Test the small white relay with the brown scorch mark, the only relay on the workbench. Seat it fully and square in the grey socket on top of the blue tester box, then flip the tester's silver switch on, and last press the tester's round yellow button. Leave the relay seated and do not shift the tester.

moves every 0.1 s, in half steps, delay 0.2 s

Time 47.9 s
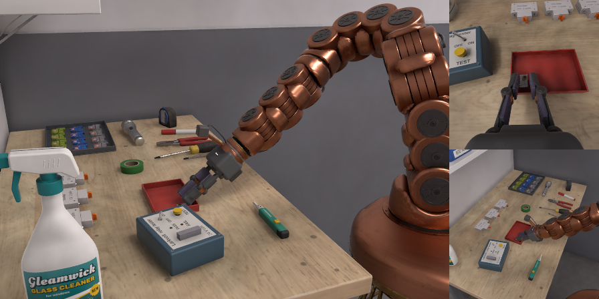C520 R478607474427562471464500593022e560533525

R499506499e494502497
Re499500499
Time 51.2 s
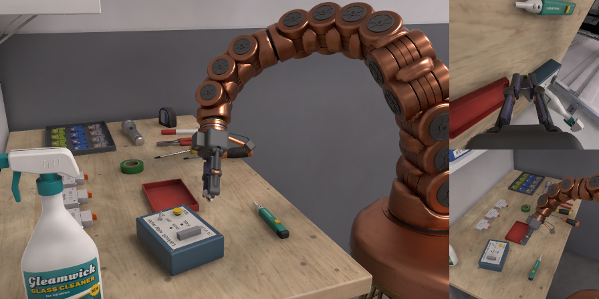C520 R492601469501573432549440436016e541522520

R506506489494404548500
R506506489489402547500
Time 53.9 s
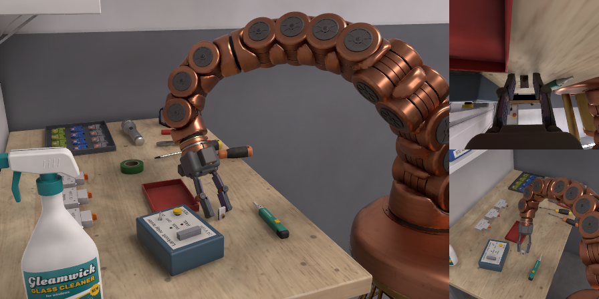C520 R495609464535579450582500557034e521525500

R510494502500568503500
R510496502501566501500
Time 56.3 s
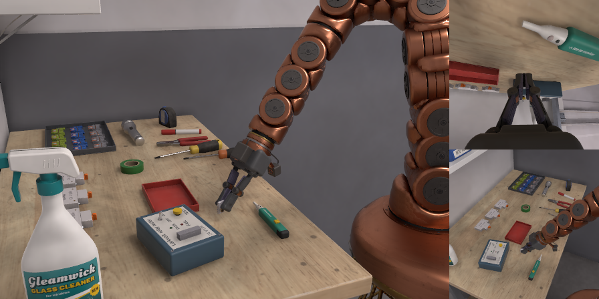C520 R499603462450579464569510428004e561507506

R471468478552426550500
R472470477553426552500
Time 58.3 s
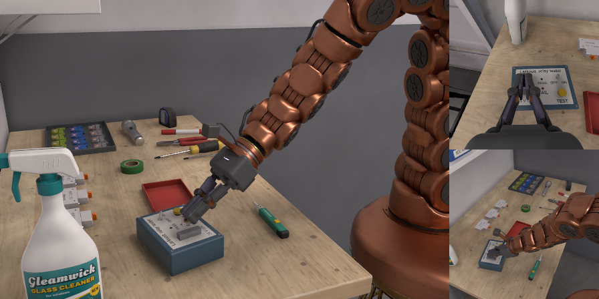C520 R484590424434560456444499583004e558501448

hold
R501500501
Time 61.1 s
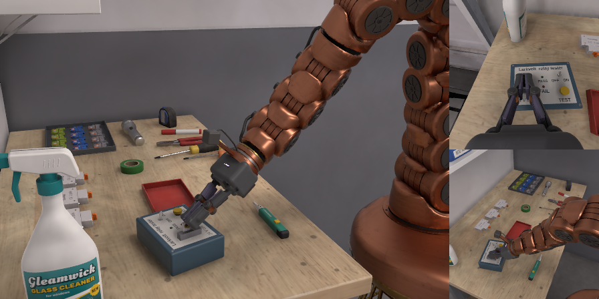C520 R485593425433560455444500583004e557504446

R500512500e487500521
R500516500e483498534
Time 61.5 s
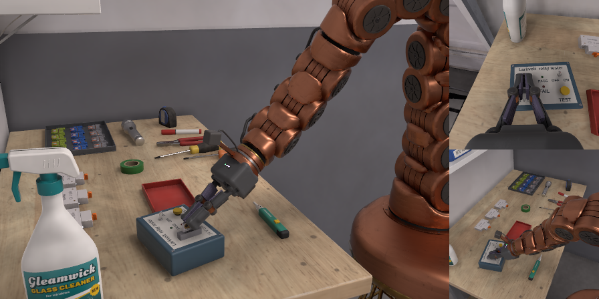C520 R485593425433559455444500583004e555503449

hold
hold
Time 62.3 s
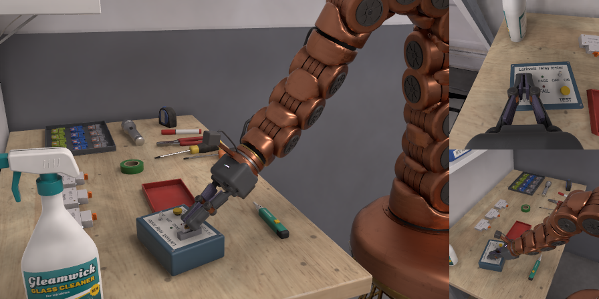C520 R485593425433560455444500583004e555503452

R500498500
R500494500
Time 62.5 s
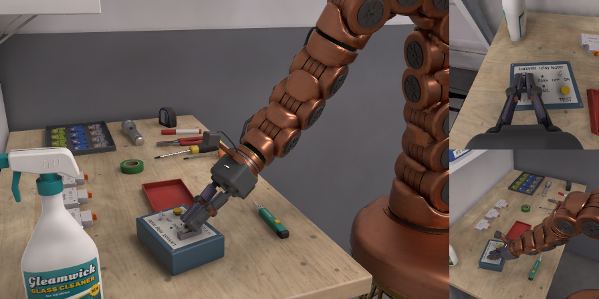C520 R485594425433560456445500583012e555503451

R501480501
R500466506500500500484
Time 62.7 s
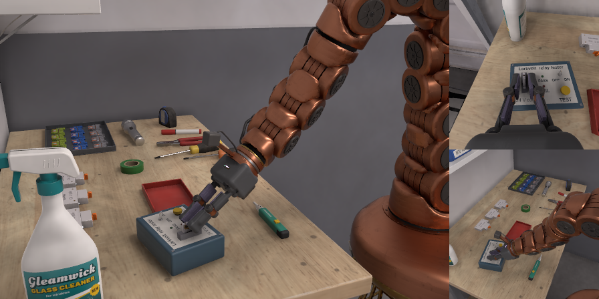C520 R485594425433560456445500583016e555503451

R477472522500504500500
R451490536500510500500
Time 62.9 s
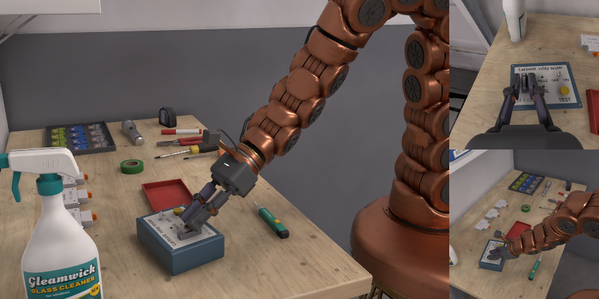C520 R485592425433560456444500583016e556502452

R442514535499512501500
R450526526499512504500e458530488
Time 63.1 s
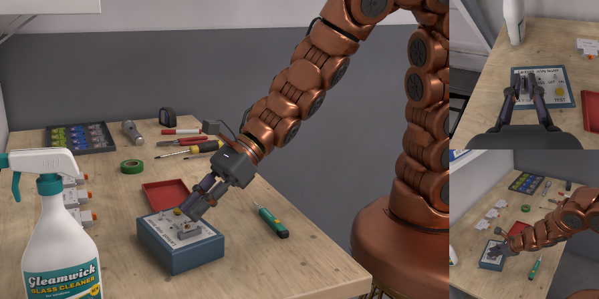C520 R482589428433560457446500584009e555500456

R467534518500508503500e465532481
R483530511500506500500
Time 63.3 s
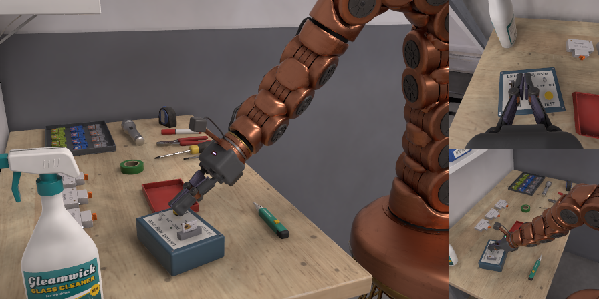C520 R476590431431559459450500586000e550502456

R493516504
R499506501
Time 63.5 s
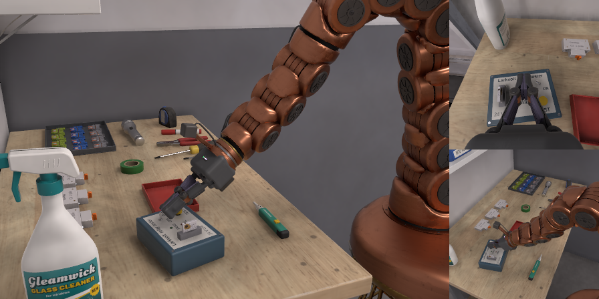C520 R473593432429559461451500587000e548504455

hold
hold
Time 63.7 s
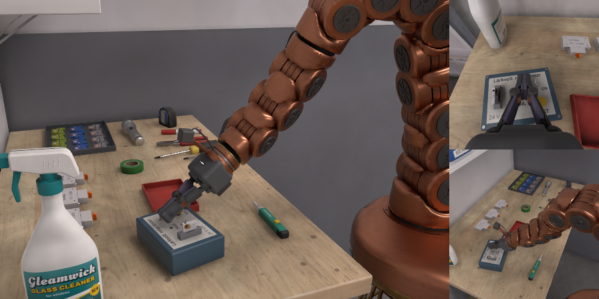C520 R472595433429559462453500588000e547506454

hold
R497500506499500504500
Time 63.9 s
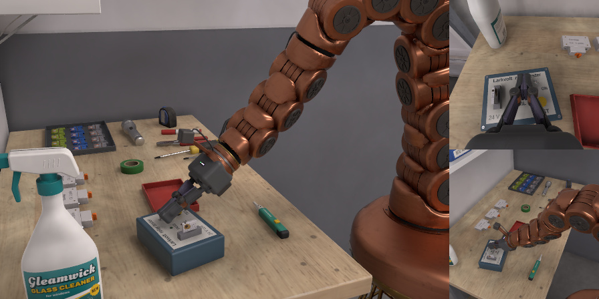C520 R472595433429559462453500588000e547506453

R493498510
R491498511499500504500
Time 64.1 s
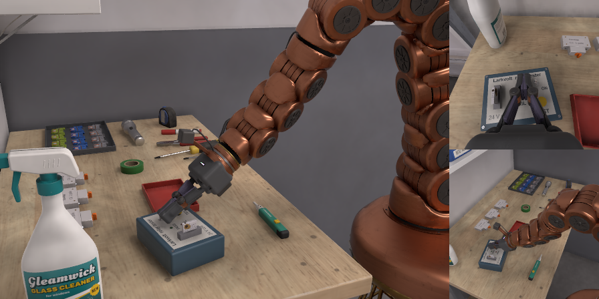C520 R472595433429559462453500588000e547506453

R493498510
R493500510
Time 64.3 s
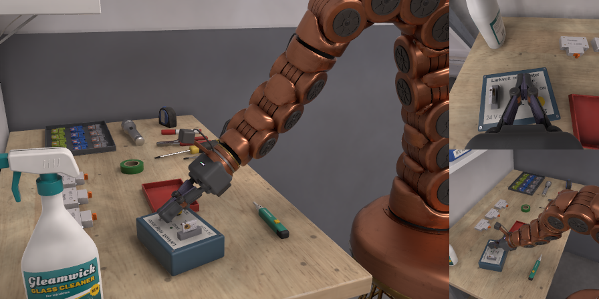C520 R472595434428558462453500588000e547506453

R494502508
R497502506
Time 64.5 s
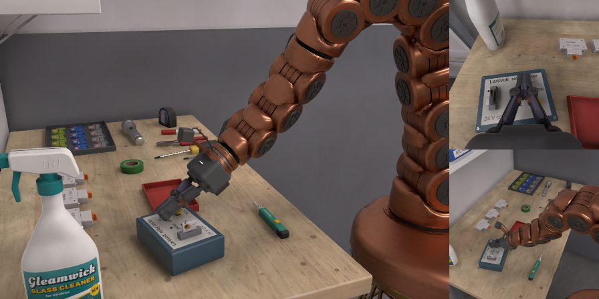C520 R471595435427557461452500588000e546507454

hold
hold
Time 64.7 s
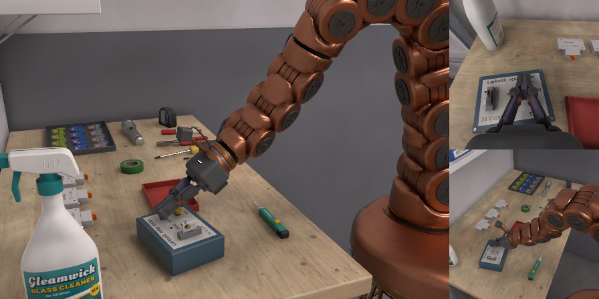C520 R470595436427557461453500588000e545507455

hold
R513492502501502499500
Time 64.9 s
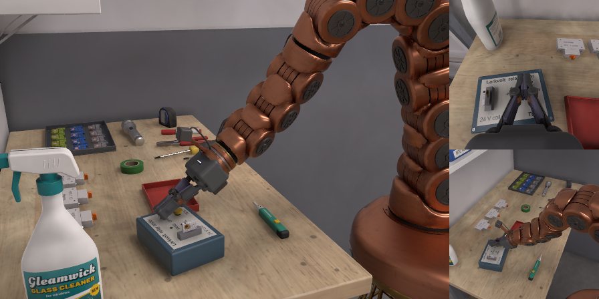C520 R470595436427557461453500588000e545507455

R525486506501506496500
R534484520502510493500
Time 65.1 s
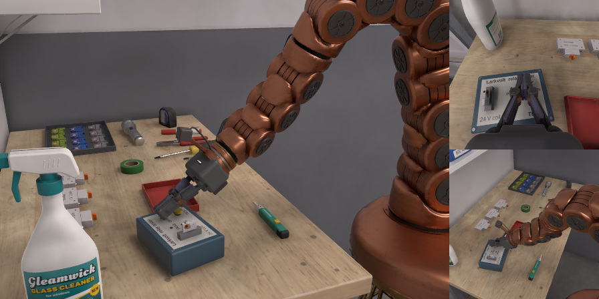C520 R471595436427557462453500588000e546506454

R531490534502512493500e532476519
R518500536503510494500e517488520
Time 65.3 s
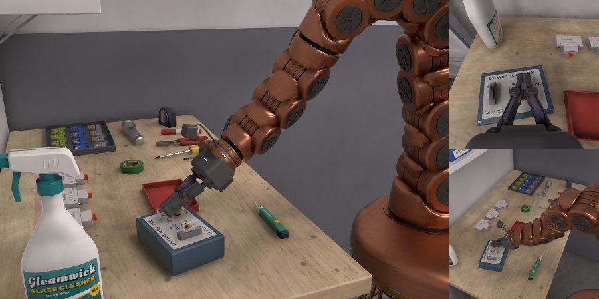C520 R474593437428559464455500589000e548505454

R504510530503506494500e500498514
R497508517e496502507
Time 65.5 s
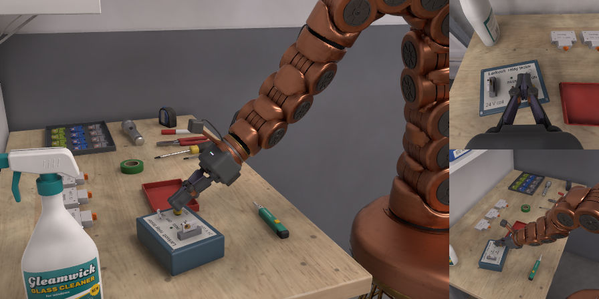C520 R477592441427560467459500591000e552503456

Re499500501
hold
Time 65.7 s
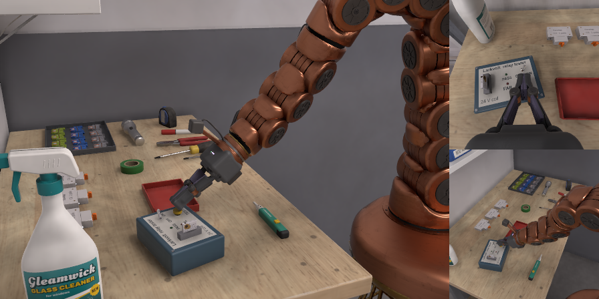C520 R477594444428562469461500592000e552502458

hold
R500504500500502503500
R499508501
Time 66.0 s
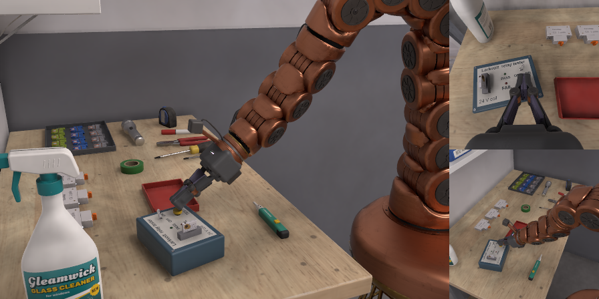C520 R477594444428562469461500592000e552502458

R499512501
R499512501
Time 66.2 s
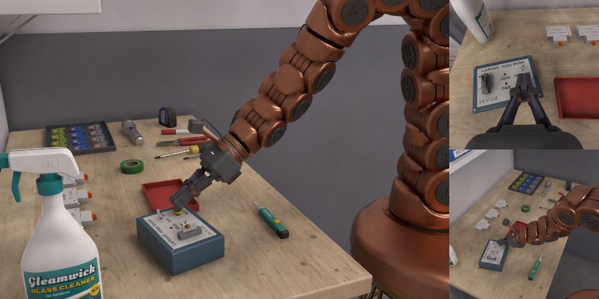C520 R477594444427562469461500592000e552503457

hold
hold
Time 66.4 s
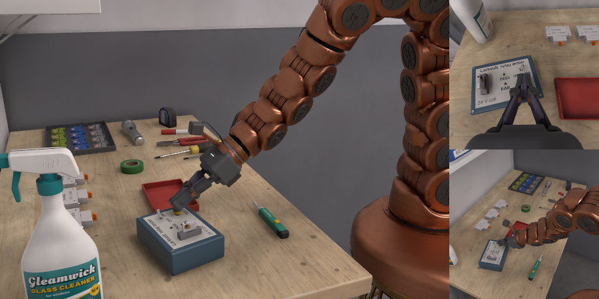C520 R476595444427561469461500592000e551504455

R500504500
hold
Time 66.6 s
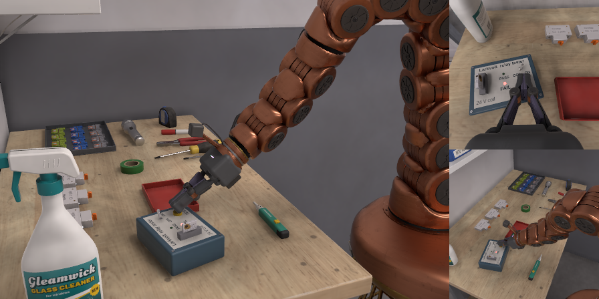C520 R476596444427561470461500592000e551505455

hold
R500484500e510484516
R503462500500500500540e522468529
R511436503500500500540e542450546
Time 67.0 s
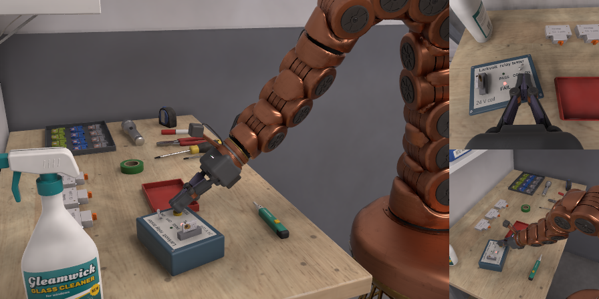C520 R476596444427561470461500592000e551505455

R520422509500500500540e557442559
R531416515500500500540e570444569
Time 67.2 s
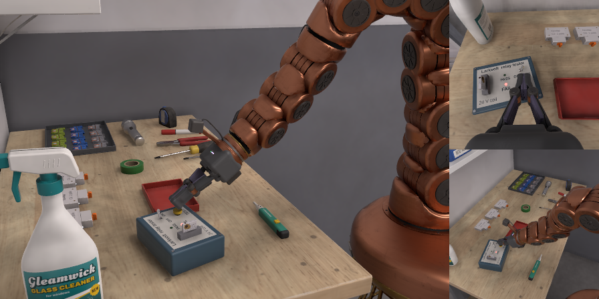C520 R477592444427561470461500592000e553502458

R535426516500500500540e570454572
R532440513500500500540
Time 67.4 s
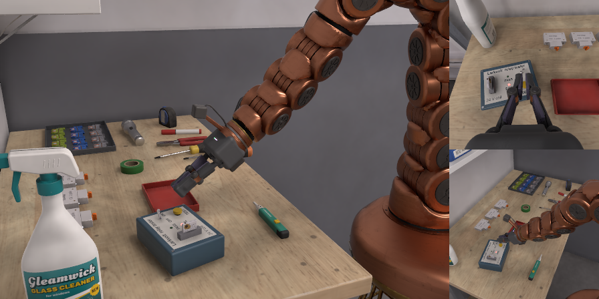C520 R479584445427561470461500592009e559496463

R523460509500500500540
R510478504500500500540
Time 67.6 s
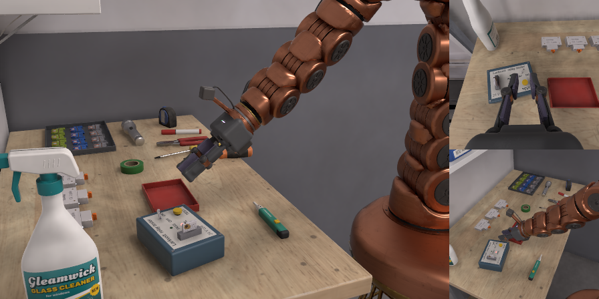C520 R483576446427561470462500592027e566491470

R503492503500500500536
hold
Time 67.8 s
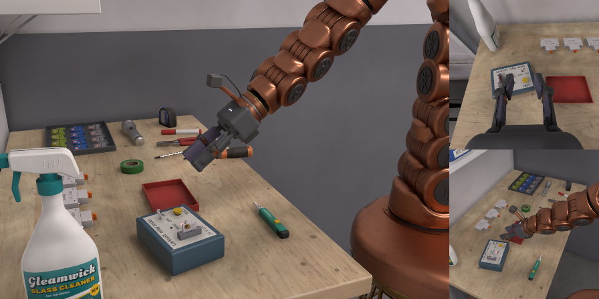C520 R486571447427561470462500592049e572488476

hold
hold
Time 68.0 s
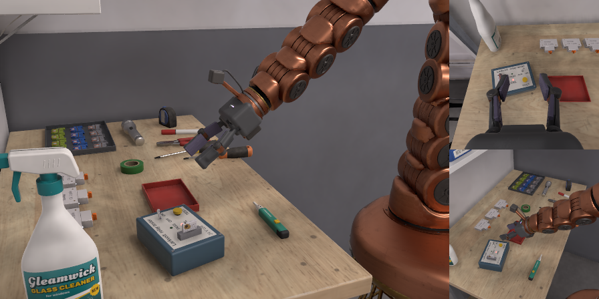C520 R486571448427561470462500592067e572488476

hold
hold
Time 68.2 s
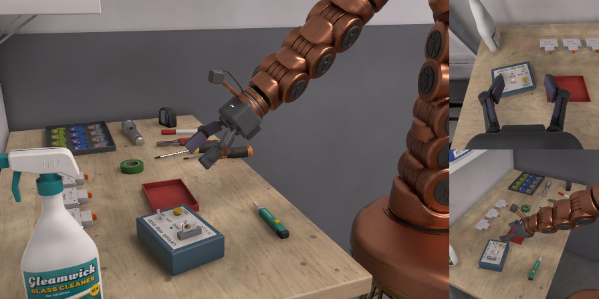C520 R486571448427561470462500592081e572488476

hold
hold
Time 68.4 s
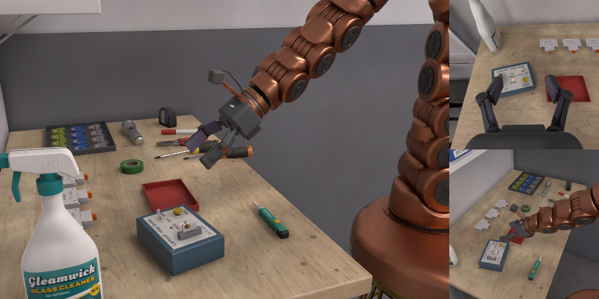C520 R486571448427561470462500592080e572488476

hold
hold
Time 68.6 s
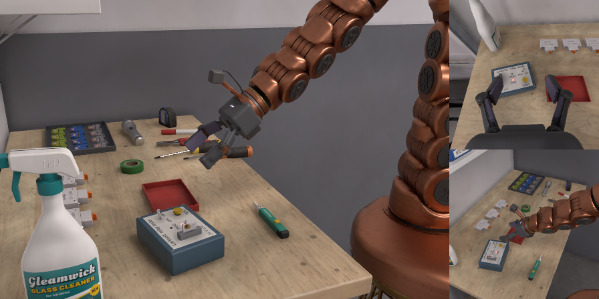C520 R486571448427561470462500592080e572488476

hold
hold
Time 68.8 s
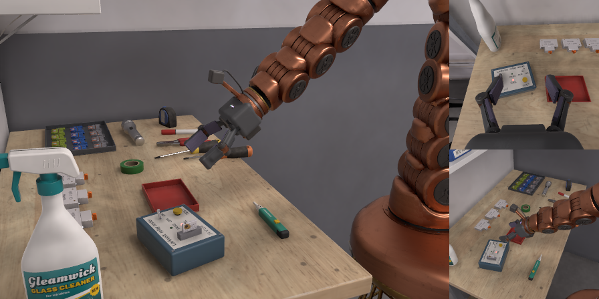C520 R486571448427561470462500592080e572488476

hold
hold
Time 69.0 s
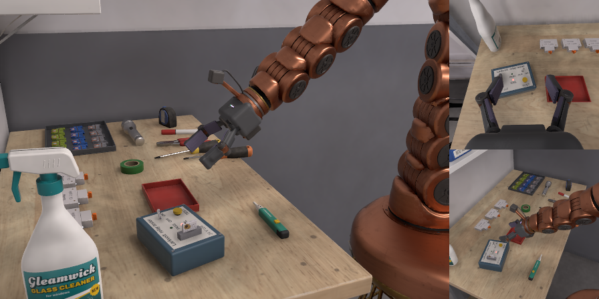C520 R486571448427561470462500592080e572488476

done
